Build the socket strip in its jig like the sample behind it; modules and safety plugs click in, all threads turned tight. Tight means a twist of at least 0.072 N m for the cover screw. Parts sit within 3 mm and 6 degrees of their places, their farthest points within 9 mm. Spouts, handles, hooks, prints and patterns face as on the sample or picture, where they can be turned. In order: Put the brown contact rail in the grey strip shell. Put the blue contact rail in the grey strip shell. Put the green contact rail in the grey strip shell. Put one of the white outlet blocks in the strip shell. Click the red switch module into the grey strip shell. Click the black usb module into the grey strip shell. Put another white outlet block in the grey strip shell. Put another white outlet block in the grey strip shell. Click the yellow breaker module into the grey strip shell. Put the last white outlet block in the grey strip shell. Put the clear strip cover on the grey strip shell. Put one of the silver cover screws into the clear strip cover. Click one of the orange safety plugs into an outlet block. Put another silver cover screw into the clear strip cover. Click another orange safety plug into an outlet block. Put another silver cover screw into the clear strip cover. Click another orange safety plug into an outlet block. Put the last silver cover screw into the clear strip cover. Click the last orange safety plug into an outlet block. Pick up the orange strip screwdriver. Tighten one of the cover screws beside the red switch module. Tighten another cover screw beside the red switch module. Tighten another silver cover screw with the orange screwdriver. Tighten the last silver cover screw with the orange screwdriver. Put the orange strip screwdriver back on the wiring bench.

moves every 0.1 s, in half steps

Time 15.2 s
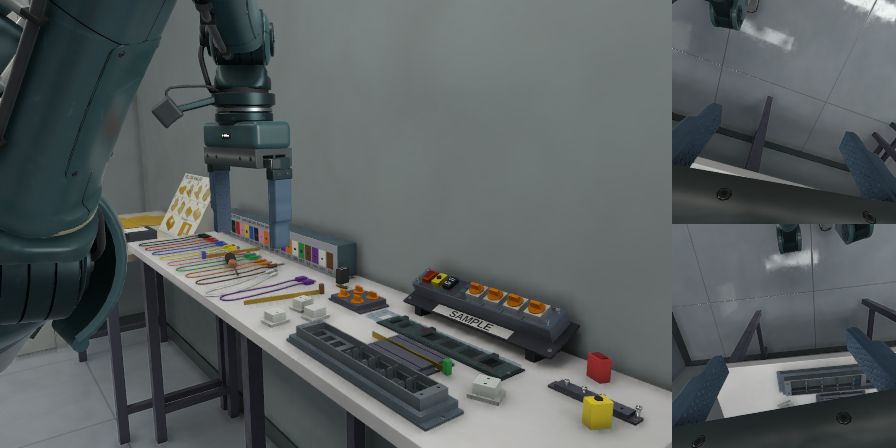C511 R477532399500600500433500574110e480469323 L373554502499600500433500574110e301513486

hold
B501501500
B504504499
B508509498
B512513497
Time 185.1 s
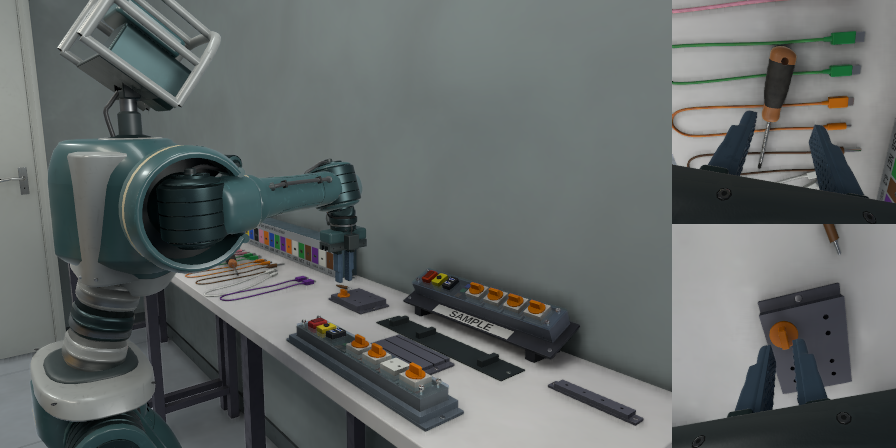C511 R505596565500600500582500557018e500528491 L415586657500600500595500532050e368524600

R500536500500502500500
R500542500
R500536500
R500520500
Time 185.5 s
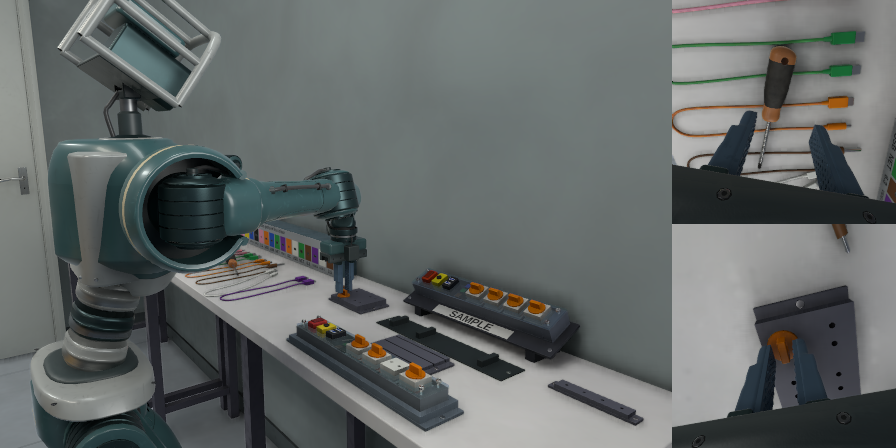C511 R505603565500600500583500556018e499533492 L415586657500600500595500532050e368524600

R500508500
hold
hold
R500500500500500500482
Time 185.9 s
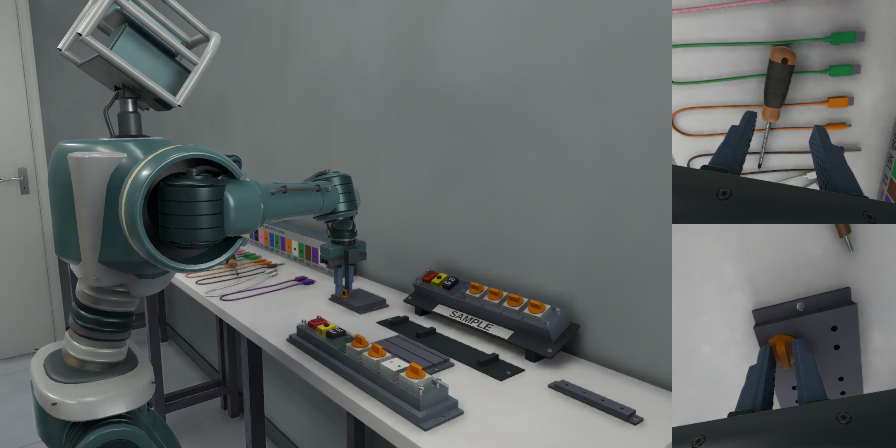C511 R505604565500600500583500556018e499533492 L415586657500600500595500532050e368524600

hold
hold
hold
hold
hold
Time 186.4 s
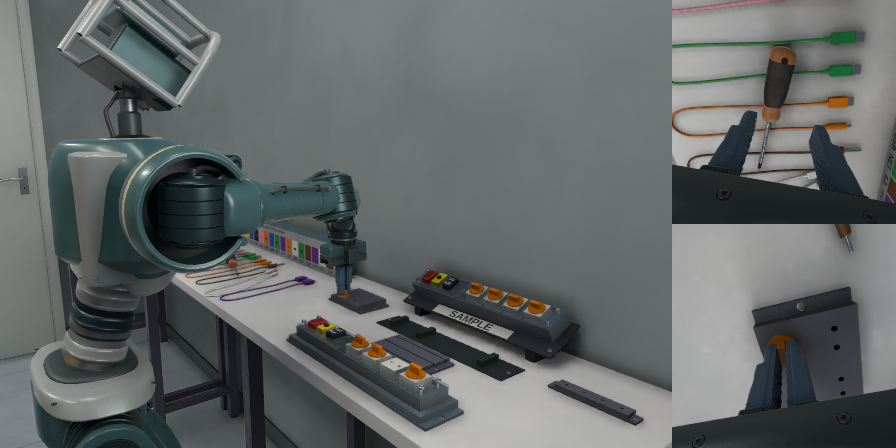C511 R505604565500600500583500556007e499533492 L415586657500600500595500532050e368524600

R500484498 L498510500
R502464496 L496522500
R503438490 L494536501
R503422477 L498544500500498500500
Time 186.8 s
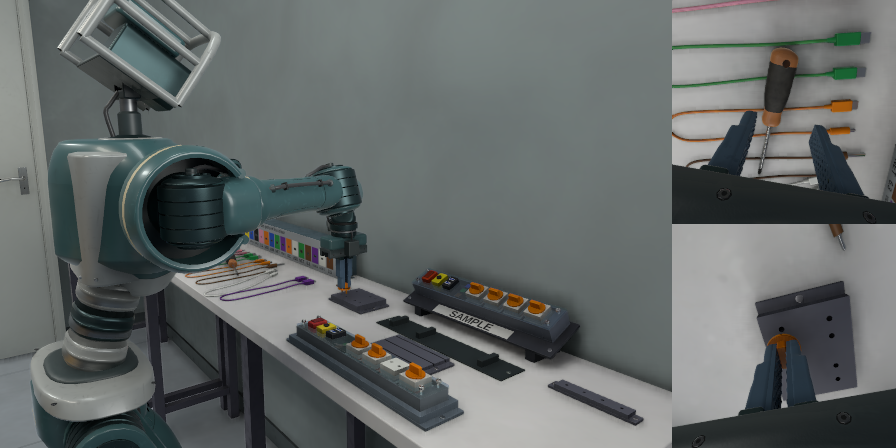C511 R505597564500600500583500556007e501529490 L415590658500600500595500532050e368525600

R508420453e546432450 L498540500
R512430430 L500530500
R515454408
R516478395
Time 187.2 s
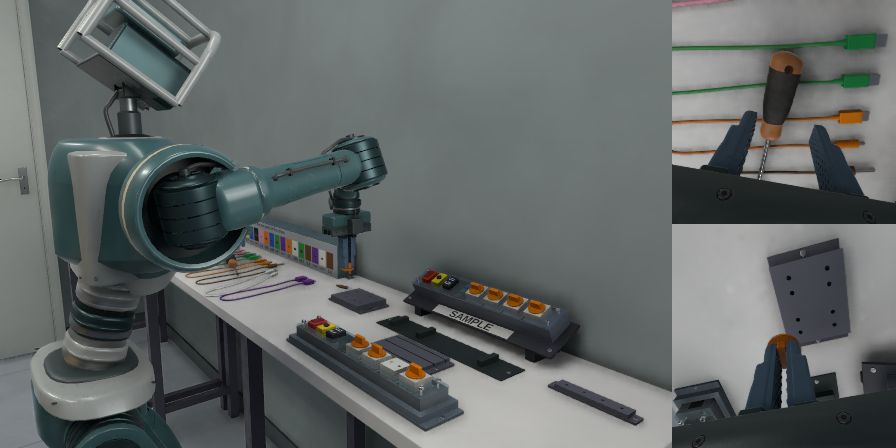C511 R507583551500600501583499556007e513516477 L414597658500600500594500533050e369527600

R519494389 L502500500
R519500389
R519504389
R519504389
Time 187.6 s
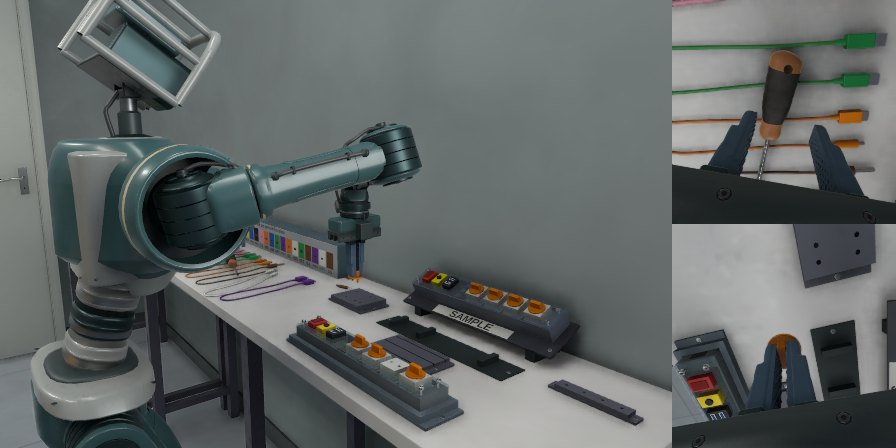C511 R511582528500600501583499556007e523512455 L414597658500600500594500533050e369527600

R519502387498498500500
R519502389
R519502389e505494393
R519502389
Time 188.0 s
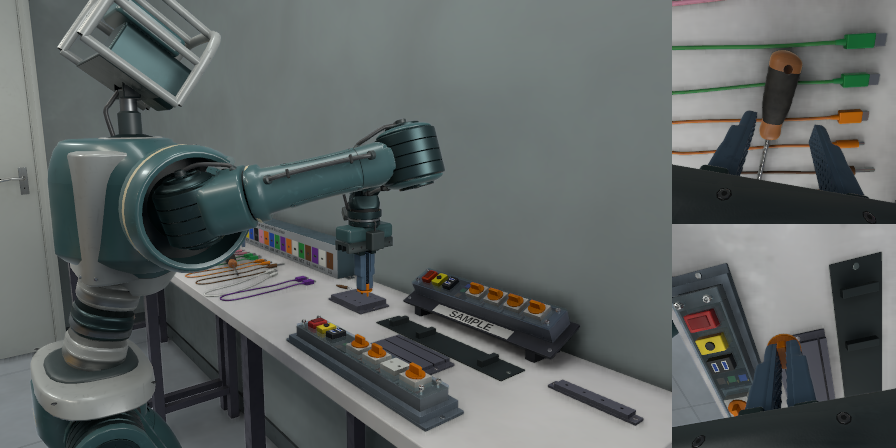C511 R516582504500600500582500557007e527511432 L414597658500600500594500533050e369527600

R519500391
R519500391
R519500389
R517502391
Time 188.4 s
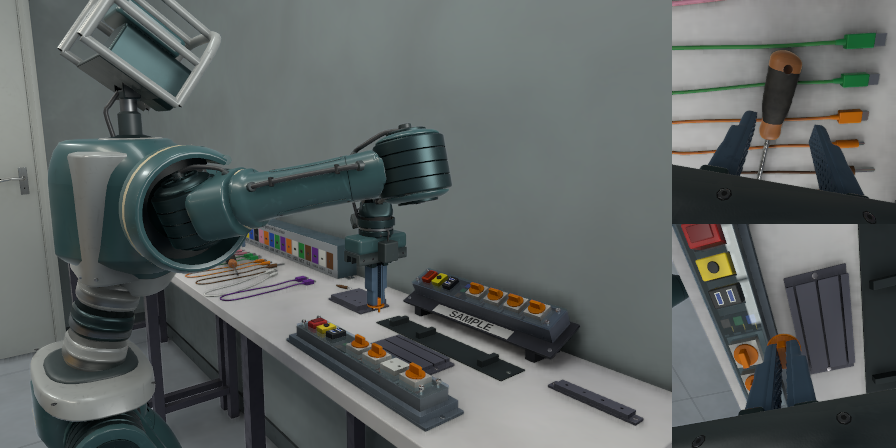C511 R520582481500600500582500557007e524514407 L414597658500600500594500533050e369527600

R517502391
R519504393
R518516401
R514528416
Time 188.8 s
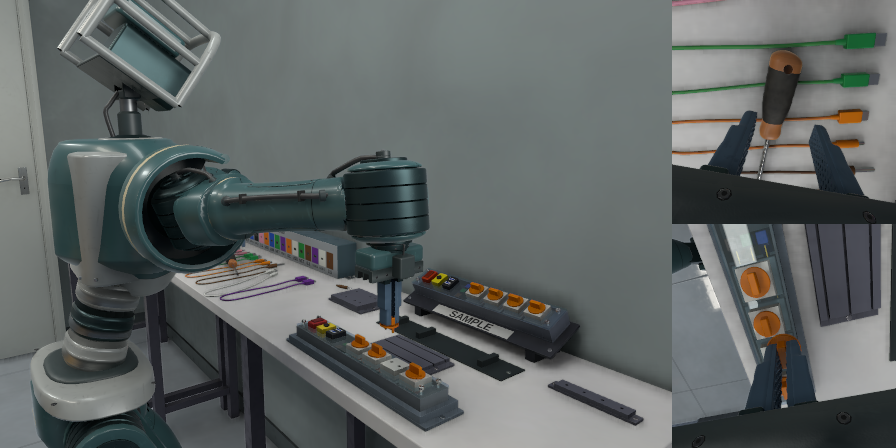C511 R524584459500600500582500557007e514521385 L414597657500600500594500533050e369527600

R509536444
R505534473
R501522492
hold
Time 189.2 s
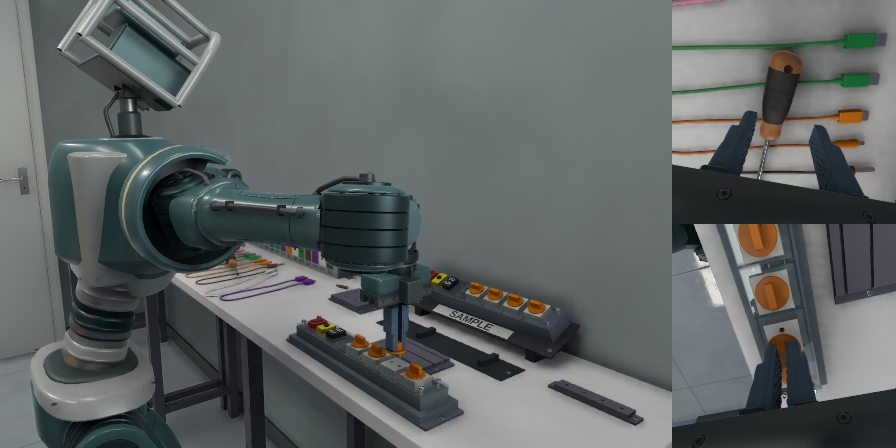C511 R525590451500600500582500557007e509525379 L414597658500600500594500533050e369527600

hold
R500500500
R500502500
R500510500
R500520502502500500500
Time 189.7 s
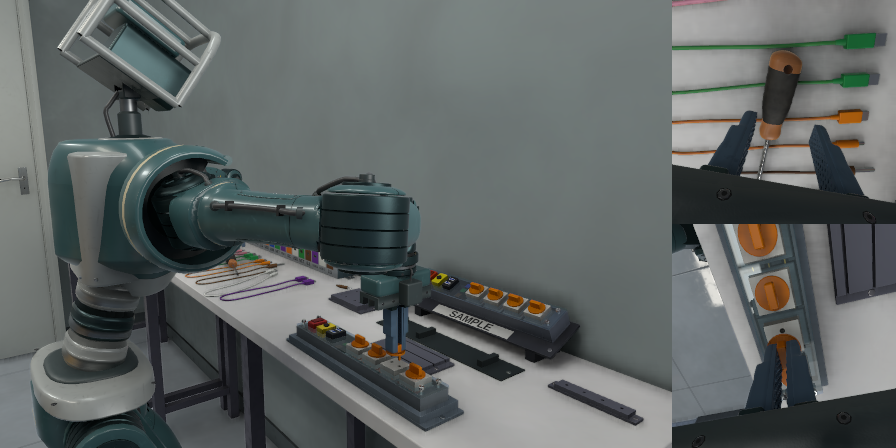C511 R525591451500600500582500557007e509525378 L414597658500600500594500533050e369527600

R502524502
R500522500
R500520500e503494506
R500520500
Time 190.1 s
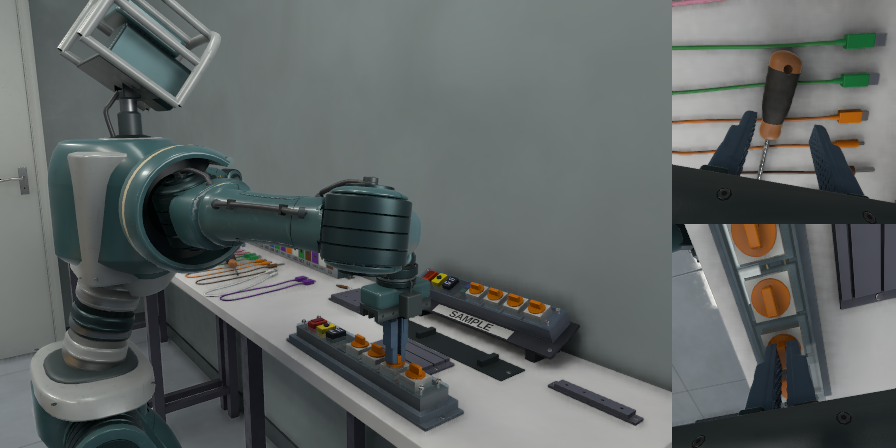C511 R525596451500600500582500557007e509525379 L414597657500600500594500533050e369527600

R502522500
R500528500
R500530500
R500526500
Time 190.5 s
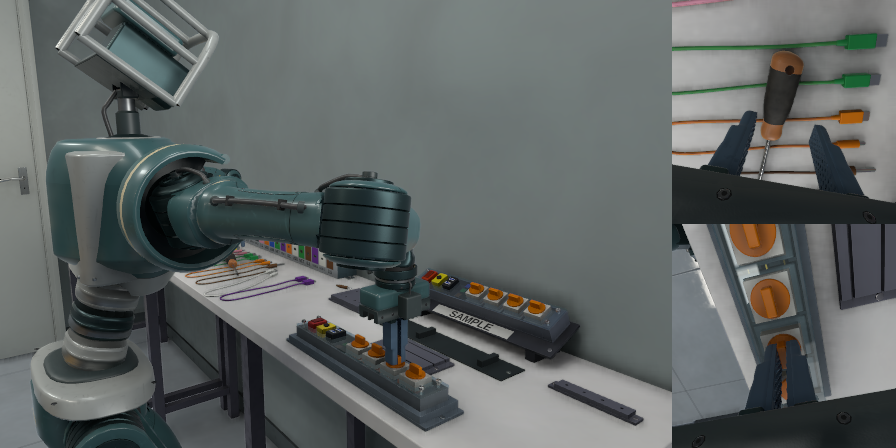C511 R525596451501600500582499557007e510525379 L414597657500600500594500533050e369527600

R500514500
R500502500
R500500500
hold
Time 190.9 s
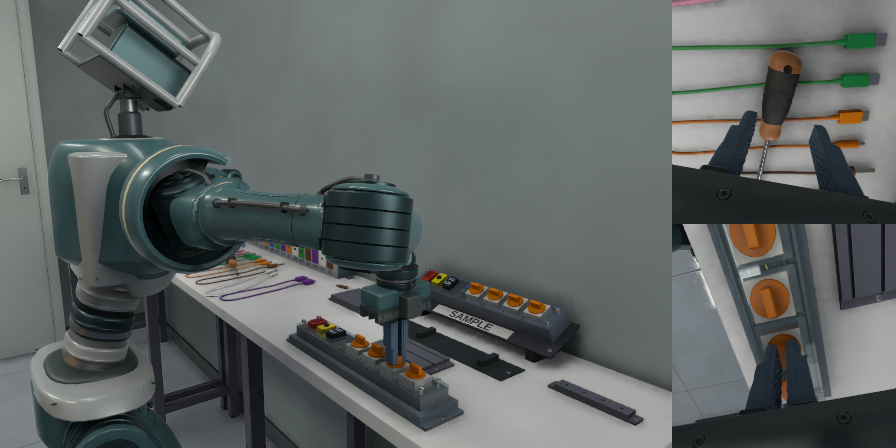C511 R525596451500600500582500557007e510525379 L414597658500600500594500533050e369527600

R500500500
hold
L498502500
L492514499
L486530500
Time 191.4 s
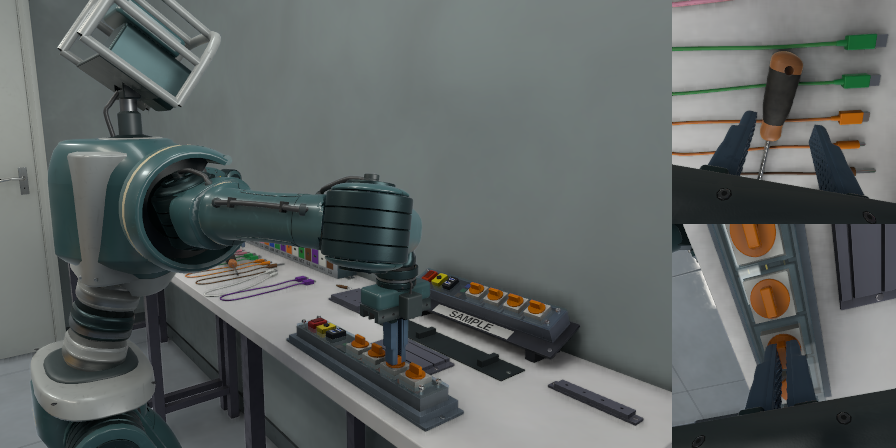C511 R525596451500600500582500557007e509525379 L414598657500600500594500533050e368527600

L488546499
L492554501
L498548500
L500536500500498498500
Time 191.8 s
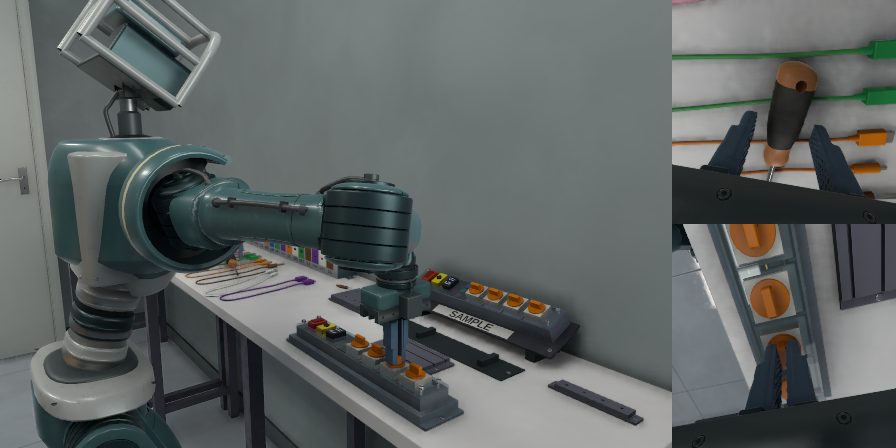C511 R525596451500600500582500557007e509525379 L412608657500600500595500533050e369530600

L500518500
L500506500500500500500
hold
hold
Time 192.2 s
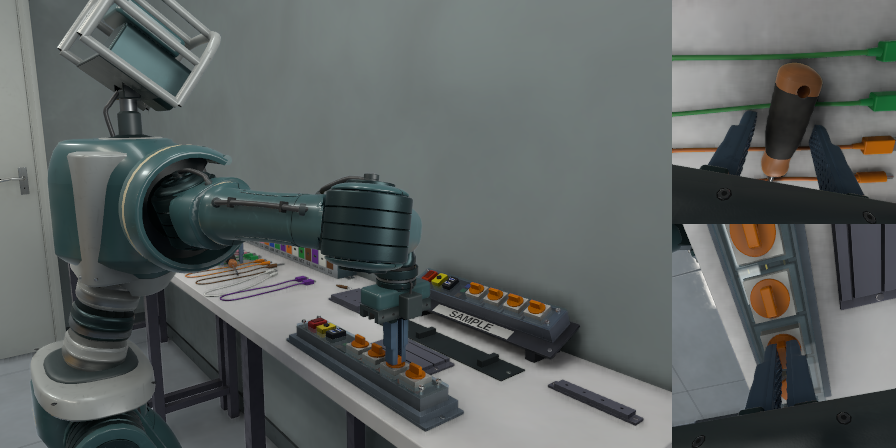C511 R525596451500600500582500557007e509525379 L412610657500600500594500533050e370531600

R500500500500500500540 L500500500500500500460
R500500500500500500540 L500500500500500500460
R500500500500500500540 L500500500500500500460
R500500500500500500540
R500500500500500500540
R500500500500500500539
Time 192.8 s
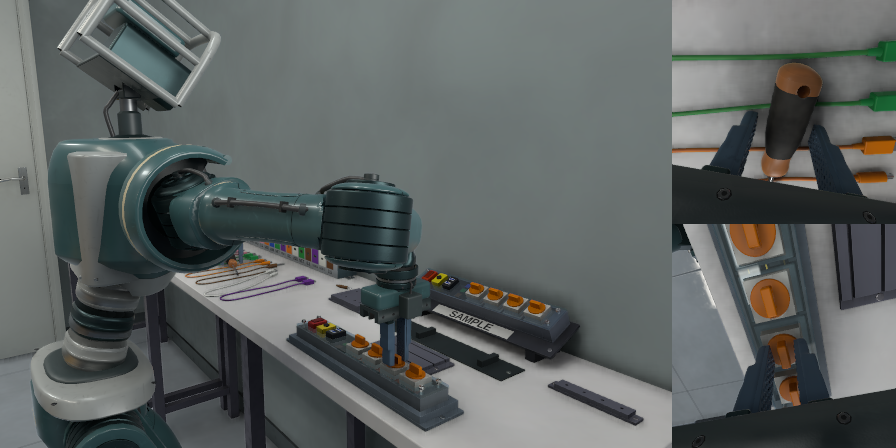C511 R525596451500600500582500557024e509525379 L412610657500600500594500533044e370531600

L500500500500500500460
L500500500500500500460
hold
hold
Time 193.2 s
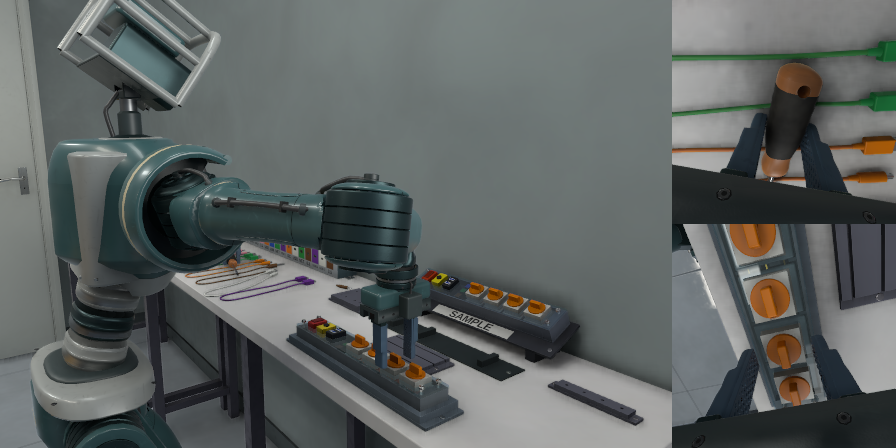C511 R525596451500600500582500557050e509525379 L412610657500600500594500533032e370531600

hold
hold
L500480500
L500458500
L498428500
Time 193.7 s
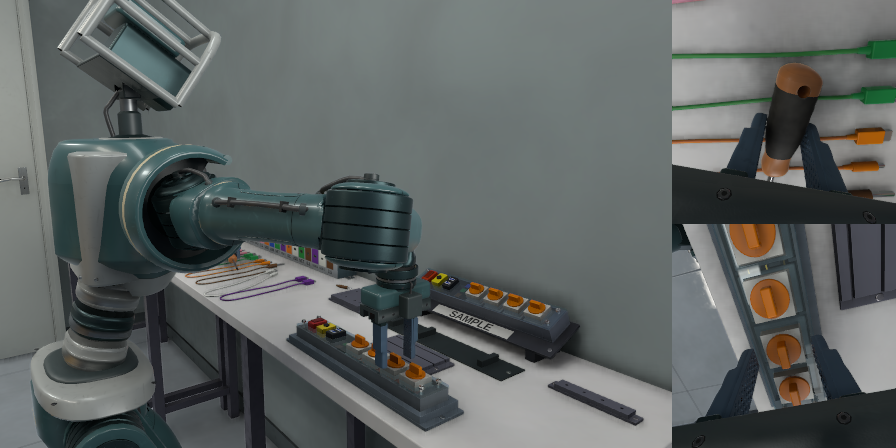C511 R525596451500600500582500557050e509525379 L412604657500600500594500533032e369530600

L500408498500504500500
L507402489504514502500
L515410476506524503500
L524438465508532503500
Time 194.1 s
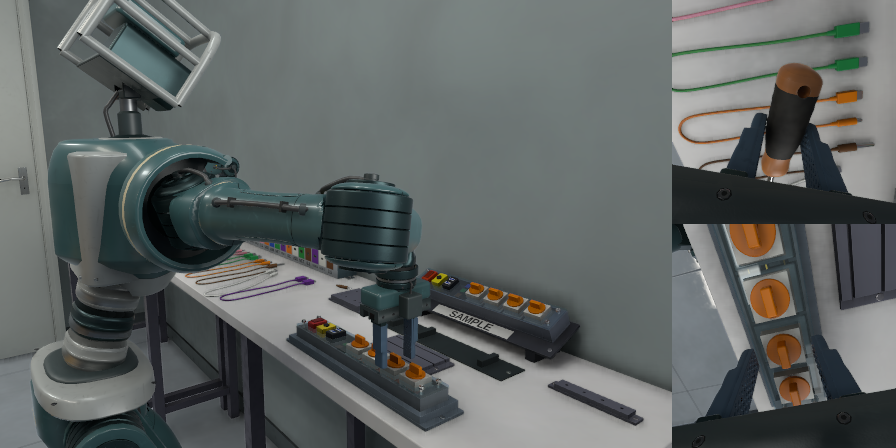C511 R525596451500600500582500557050e509525379 L414585654499600503598500521032e364525599

L531468456508536501500
L534486452508538501500
L536490451510538501500
L537490453510536499500
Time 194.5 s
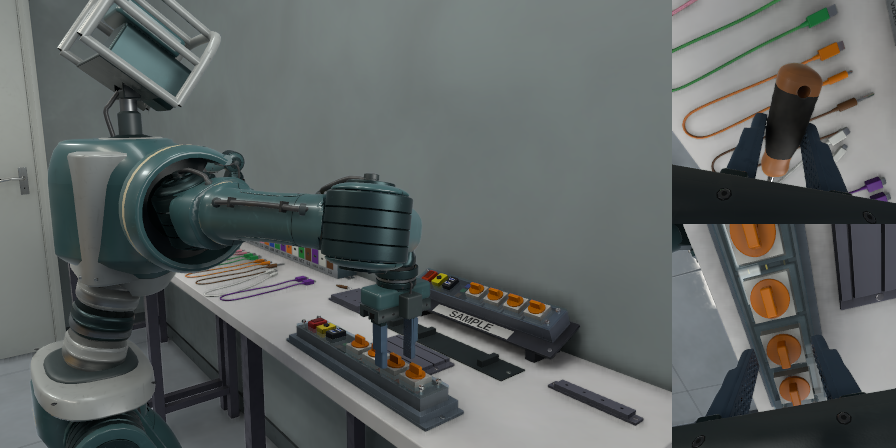C511 R525596451500600500582500557050e509525379 L422582644500599511600500494032e360525597

L535488454508536499500e491490495
L537488453508538497500e492494497
L537488453510538497500e492500497
L536490451510538497500e496500498
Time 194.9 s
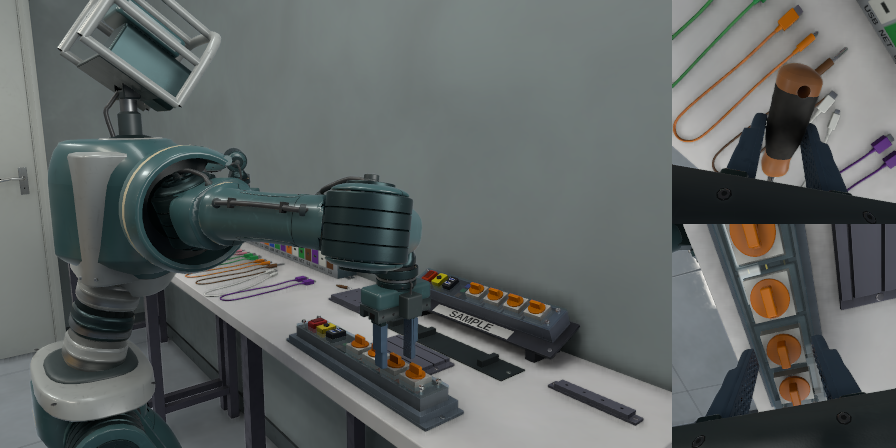C511 R525596451500600500582500557050e509525379 L430579635506598516594500467032e358524597

R500498500 L537488453508538497500
R500484500 L537488453508538497500
R500462500 L538488451507536495500
R500434500 L538488451507536493500
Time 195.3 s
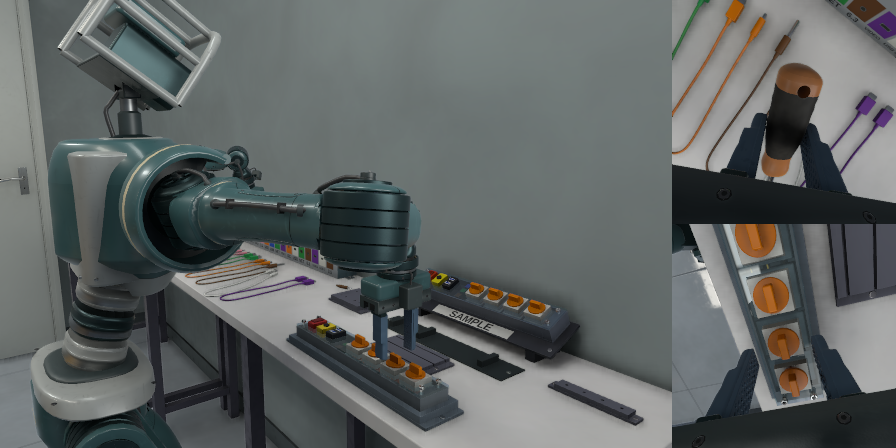C511 R525590451500600501582500557050e509525379 L439577625514597520582500442032e358524597

R500414502500498498500 L538488451507538493500
R499410510503486496500 L536488451507538493500
R499420524507476491500 L538488451507538493500
R497440539509470489500 L538488451505538493500
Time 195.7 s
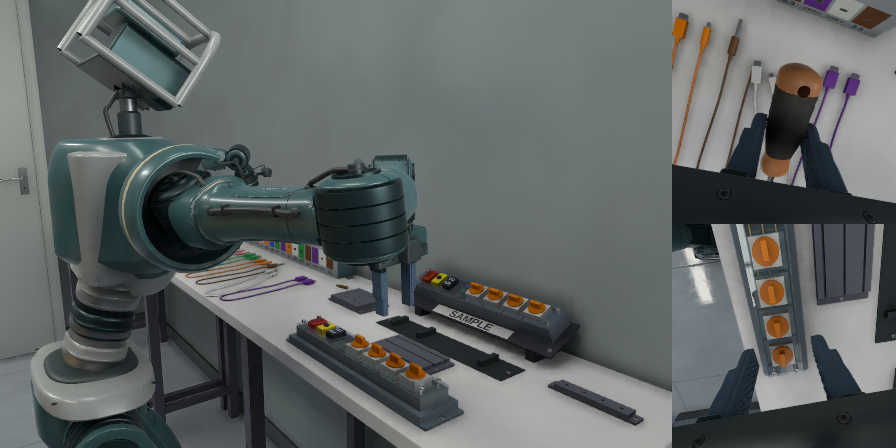C511 R525572454505600505575493566050e508522378 L447574614524595520562500422032e359524597

R496458551511468489500 L540488449505538493500
R495466557511466489500 L538488449505536491500
R495468559513466488500e515474524 L538488449503536492500e511490505
R493470559515466490500e513474523 L538488449503538492500e512488503
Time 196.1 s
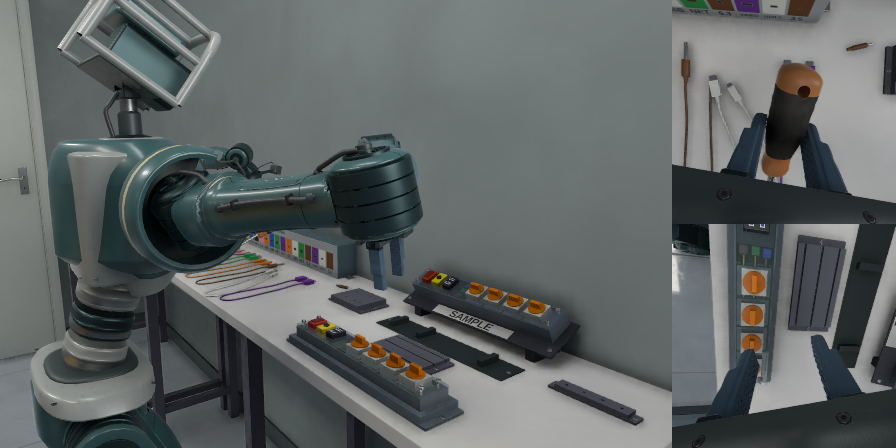C511 R524565467511598515555482581050e512517383 L455572604534593514539500408032e361522598

R493470559515466492500 L538486447503538492500
R493470559515466492500 L538488447503538492500
R491468559515466492500 L538488447501538490500
R491470558515466494500 L538488447501538490500
